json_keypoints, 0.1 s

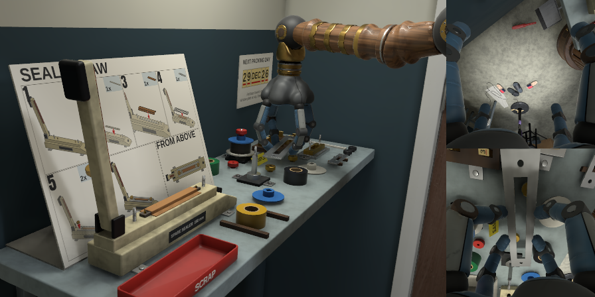R 460 -485 59, -1 0 -100, -65 76 0, 65, tips 0 -42 178, 42 1 178, 1 42 178, -41 -1 178. L 679 407 285, 0 0 -100, 0 -100 0, 195, tips 0 110 179, 110 0 179, 0 -110 179, -110 0 179. Base. Camera 270 694 365, 28 -92 -26, -95 -30 5
{"right": {"points": [461.1, -484.5, 179.4, 487.8, -517.2, 59.4, 432.9, -453.0, 59.5], "thumb": [0.0, -42.0, 178.2], "index": [41.7, 1.2, 177.7], "middle": [1.4, 42.1, 178.1], "ring": [-40.7, -0.9, 178.3]}, "left": {"points": [679.1, 407.0, 404.9, 678.8, 299.4, 284.8, 678.9, 514.8, 285.0], "thumb": [0.0, 109.7, 178.9], "index": [109.8, 0.0, 178.8], "middle": [0.0, -109.8, 178.8], "ring": [-109.8, 0.0, 178.8]}, "base": [0.0, 0.0, 0.000]}

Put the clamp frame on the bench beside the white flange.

{"right": {"points": [461.0, -482.2, 153.8, 483.1, -510.1, 34.1, 438.3, -457.6, 33.5], "thumb": [0.0, -33.0, 175.0], "index": [29.8, -7.6, 173.6], "middle": [-6.3, 30.0, 173.9], "ring": [-29.4, 6.8, 174.4]}, "left": {"points": [679.0, 407.3, 404.8, 678.7, 299.7, 284.8, 678.8, 515.1, 284.9]}, "base": [-0.1, 0.1, 0.000]}
